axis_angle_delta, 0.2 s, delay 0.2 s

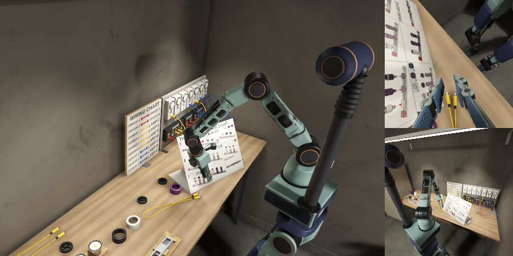R 397 167 124, -11 -41 -90, -98 18 4, 25. Base. Camera -287 1158 1036, 56 -68 -48, -73 -67 10

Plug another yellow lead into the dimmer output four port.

position: 1.6 6.9 -3.4; rotation: -0.74 0.10 -0.66 16.5
base: 0.0 0.0 0.0
